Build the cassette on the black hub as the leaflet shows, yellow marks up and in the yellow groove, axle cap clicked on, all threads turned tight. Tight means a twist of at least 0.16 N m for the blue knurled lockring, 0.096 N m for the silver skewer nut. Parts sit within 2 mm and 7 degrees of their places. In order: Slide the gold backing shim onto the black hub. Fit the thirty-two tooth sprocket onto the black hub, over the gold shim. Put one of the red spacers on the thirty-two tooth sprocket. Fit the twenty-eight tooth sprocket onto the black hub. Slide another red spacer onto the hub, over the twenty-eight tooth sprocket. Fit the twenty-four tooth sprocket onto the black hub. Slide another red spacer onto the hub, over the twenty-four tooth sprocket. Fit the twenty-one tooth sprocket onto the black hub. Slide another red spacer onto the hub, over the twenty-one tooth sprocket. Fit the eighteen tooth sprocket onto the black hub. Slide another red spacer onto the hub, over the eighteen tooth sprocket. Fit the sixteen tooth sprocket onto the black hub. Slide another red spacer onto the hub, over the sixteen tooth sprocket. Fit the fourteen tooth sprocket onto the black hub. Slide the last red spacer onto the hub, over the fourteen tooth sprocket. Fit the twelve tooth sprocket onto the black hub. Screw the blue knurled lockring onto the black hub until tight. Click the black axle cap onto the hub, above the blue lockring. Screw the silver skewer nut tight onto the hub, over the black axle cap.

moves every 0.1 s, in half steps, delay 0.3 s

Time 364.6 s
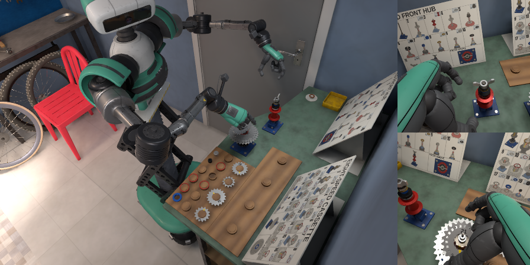C548 R527704448526585546581507441065t515492624i515600625m506544574r490540566l479540559e454641369 L562688494481591462412501547040t515491617i515415618m506457575r491460566l479461560e489662581

R499504506469494515500t500498499i500503499m500500501r500500501e540476541
R501502504469496515500t500503500i500498500
R501498504469496515500t500511501i500490501m500500499r500500499l500501499
R501500504471496513500t500499500i500501500
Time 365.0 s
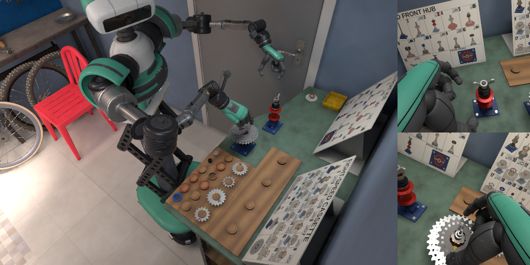C548 R526705448516594530582504443051t515501625i515591626m507544574r490540566l479539560e460638375 L562688494481591462412501547040t515491617i515415618m506457575r491460566l479461560e489662581

R501498504476496512500t500500499i500501500
R502500502482496509500t500511499i501489499m500500498r500500498l501500499
R502500502487498506500t500501499i500500499m500500501r500500501l501500501
R500500500t500498500i500502499m500500501r500500501
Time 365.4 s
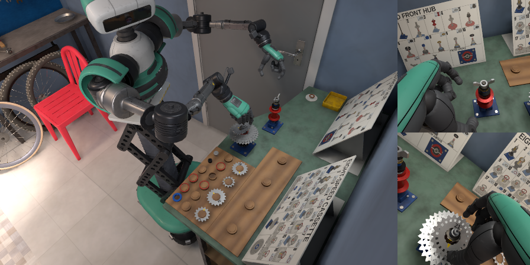C548 R525706448505599510583501445043t515507625i515586626m506544574r490540566l478539559e468634383 L562688494481591462412501547040t515491617i515415618m506457575r491460566l479461560e489662581

hold
hold
hold
R492510501497498495500e502496502
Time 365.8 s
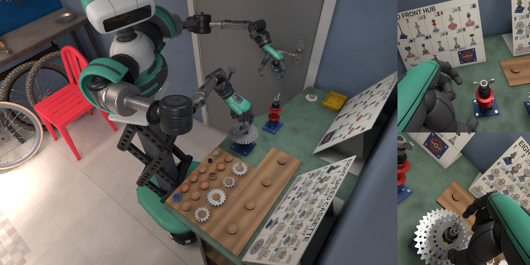C548 R525706449500600500584500446042t515508624i515587625m506544574r490540566l479539560e471633388 L562688494481591462412501547040t515491617i515415618m506457575r491460566l479461560e489662581

R485520504494498489500
R487520504494498489500
R491514503495498493500
R496510501
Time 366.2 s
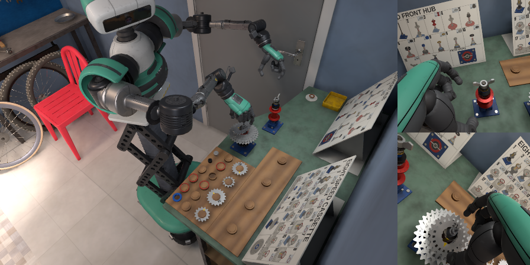C548 R525706448500600500584500446046t515505624i515589625m506544574r490540566l479539560e471632388 L562688494481591462412501547040t515491617i515415618m506457575r491460566l479461560e489662581

R498510502
R500508500
R500508500
R500508500
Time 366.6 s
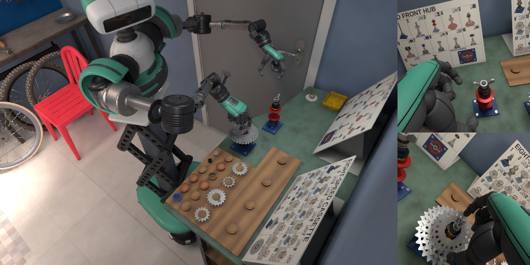C548 R523710449507600496585492448046t515505624i515589625m506544574r490540566l479539560e472634389 L562688494481591462412501547040t515491617i515415618m506457575r491460566l479461560e489662581

R498508500
R498508500
R500508500
R500510500
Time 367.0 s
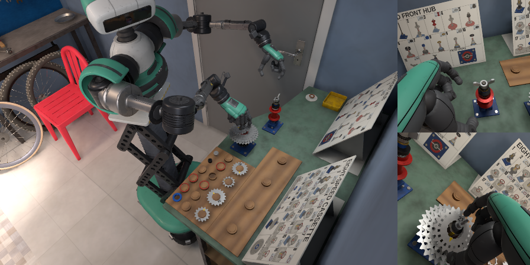C548 R523711449507600496585492448046t515505624i515589625m506544574r490540566l479539560e472635389 L562688494481591462412501547040t515491617i515415618m506457575r491460566l479461560e489662581

R500508498
R500506498
R502504498
hold
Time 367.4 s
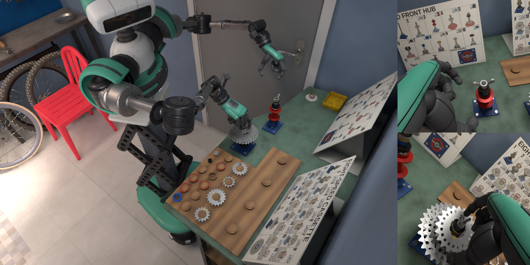C548 R523713449507600496585492448046t515505624i515589625m506544574r490540566l479539560e472636390 L562688494481591462412501547040t515491617i515415618m506457575r491460566l479461560e489662581

R502500498
R502500498
R505500497
R505500497
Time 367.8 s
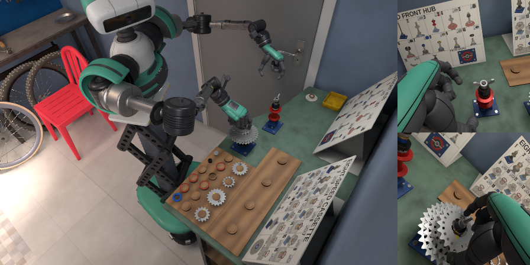C548 R524715449507600496585492448046t515505624i515589625m506544574r490540566l479539560e472637390 L562688494481591462412501547040t515491617i515415618m506457575r491460566l479461560e489662581

hold
hold
hold
hold
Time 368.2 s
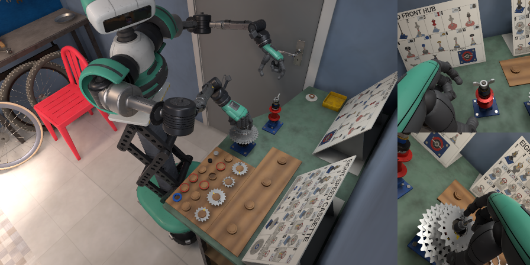C548 R524715448507600496585492448046t515505624i515589625m506544574r490540566l479539560e472637390 L562688494481591462412501547040t515491617i515415618m506457575r491460566l479461560e489662581

R500496500
R500492500
R500488500
R498488500
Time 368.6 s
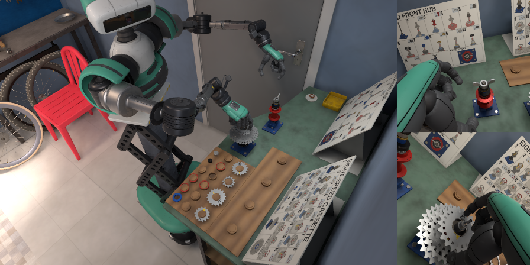C548 R524715448507600496585492448046t515505624i515589625m506544574r490540566l479539560e472637389 L562688494481591462412501547040t515491617i515415618m506457575r491460566l479461560e489662581

R498482502e498486498
R498478502e498482498
R500476502
R500480500
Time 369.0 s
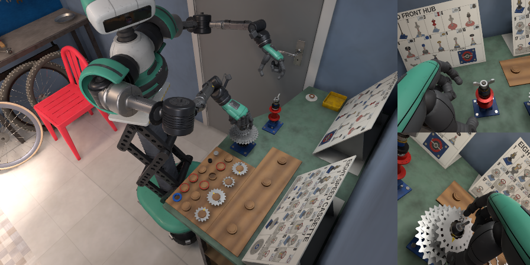C548 R525713448507600496585492448046t515505624i515589625m506544574r490540566l479539560e472636389 L562688494481591462412501547040t515491617i515415618m506457575r491460566l479461560e489662581

R500484500
hold
hold
hold
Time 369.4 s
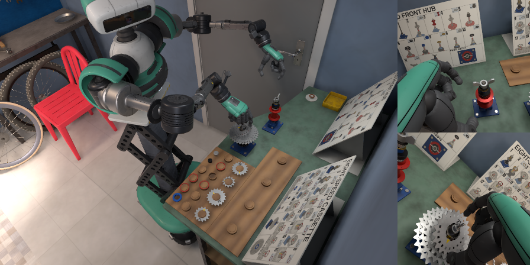C548 R524708448507600496585492448046t515505624i515589625m506544574r490540566l479539560e471633389 L562688494481591462412500547040t515491617i515415618m506457575r491460566l479461560e489662581

R500498500500494500500
R500496498500486500500
R501494496500476502500
R501494494501470504500
R501492494501468504500
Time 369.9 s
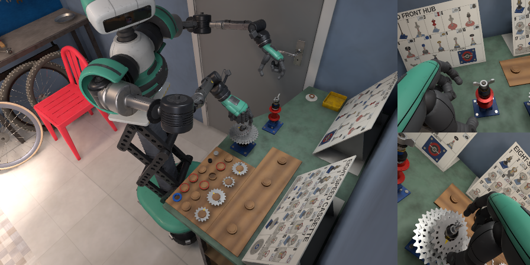C548 R524708448507600496586492449046t515505624i515589625m506544574r490540566l479539560e471632388 L562688494481591462412501547040t515491617i515415618m506457575r491460566l479461560e489662581

R501492494501466504500e477482470
R503492496501466504500
R502496498501466504500
R500496498501466504500
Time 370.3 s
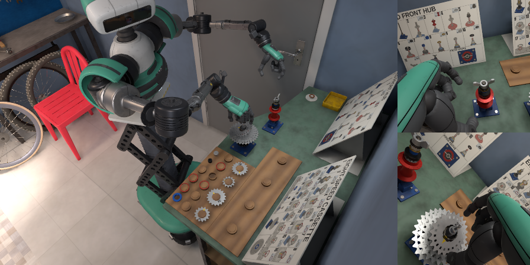C548 R524706447505600497594494467046t515505624i515589625m506544574r490540566l479539560e467631383 L562688494481591462412501547040t515491617i515415618m506457575r491460566l479461560e489662581

R498500498501466504500
R500500498501468504500
R502500500502470502500e488490490
R500498500502478502500
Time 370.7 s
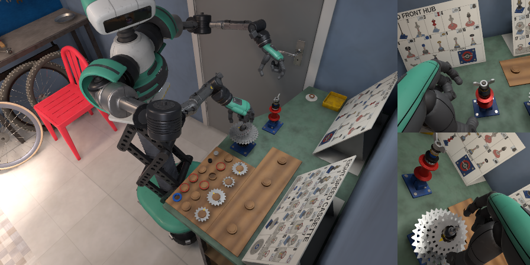C548 R525705447503600499600497491046t515505624i515589625m506544574r490540566l479539560e463628378 L562688494481591462412501547040t515491617i515415618m506457575r491460566l479461560e489662581

R500498500502486502500
R500498500502492502500
hold
hold
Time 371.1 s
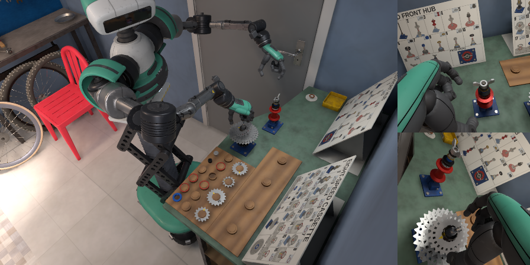C548 R525706447501600500599499511046t515505624i515589625m506544574r490540566l479539560e460627375 L562688494481591462412500547040t515491617i515415618m506457575r491460566l479461560e489662581

R494512497501500492500
R489520494500498486500
R487522496502498486500
R490514496
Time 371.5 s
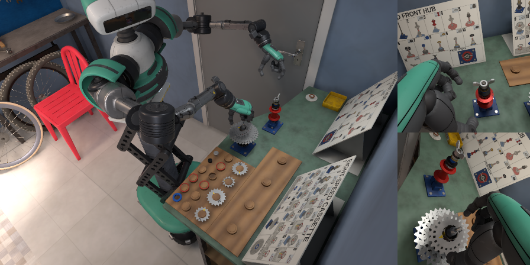C548 R525705447500600500599500515046t515505624i515589625m506544574r490540566l479539560e459627375 L562688494481591462412501547040t515491617i515415618m506457575r491460566l479461560e489662581

R496512499501500496500
R500510500
R500510500
R500510500
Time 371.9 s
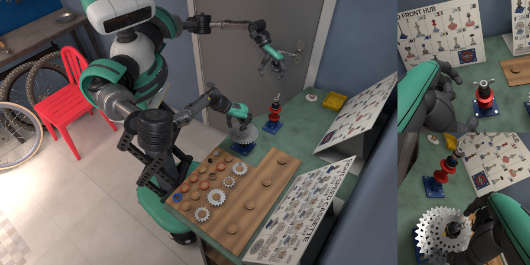C548 R523709446507600501598492516046t515505624i515589625m506544574r490540566l479539560e457631372 L562688494481591462412501547040t515491617i515415618m506457575r491460566l479461560e489662581

R500508500
R500508500
R500508500
R500510500
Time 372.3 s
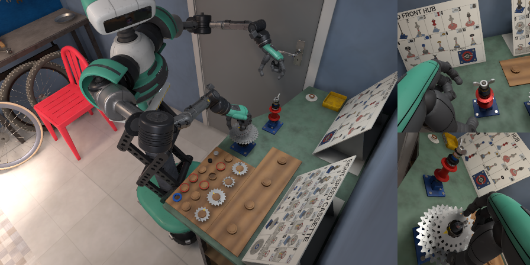C548 R523711446508600501598491516046t515505624i515589625m506544574r490540566l479539560e457632372 L562688494481591462412501547040t515491617i515415618m506457575r491460566l479461560e489662581

R500510500
R498508500
R500504500
R502502500
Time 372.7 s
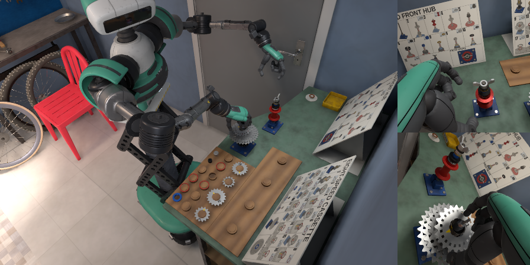C548 R523713446509600501598491516046t515505624i515589625m506544574r490540566l479539560e458634372 L562688494481591462412501547040t515491617i515415618m506457575r491460566l479461560e489662581

R504500501
R506498503
R506498501
R504498501
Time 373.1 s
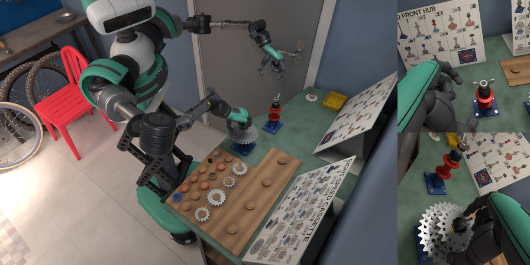C548 R523715446508600501598492516046t515505624i515589625m506544574r490540566l479539560e458634372 L562688494481591462412501547040t515491617i515415618m506457575r491460566l479461560e489662581

R502500500
hold
hold
hold
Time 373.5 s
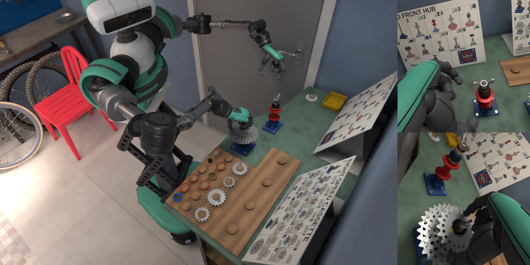C548 R524714446508600501598492516046t515505624i515589625m506544574r490540566l479539560e458634373 L562688494481591462412501547040t515491617i515415618m506457575r491460566l479461560e489662581

R500496500
R498492500
R498488500e498488500
R498488500e498488500
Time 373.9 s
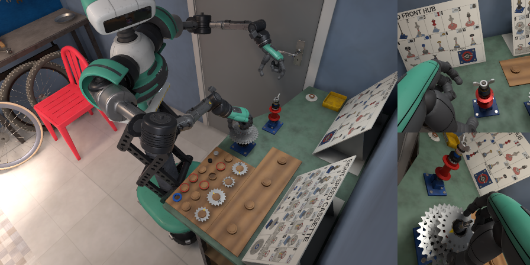C548 R525715446508600501598491516046t515505624i515589625m506544574r490540566l479539560e459635373 L562688494481591462412501547040t515491617i515415618m506457575r491460566l479461560e489662581

R498482500e498486500
R496482499e496490497
R498476500e495484495
R500474500
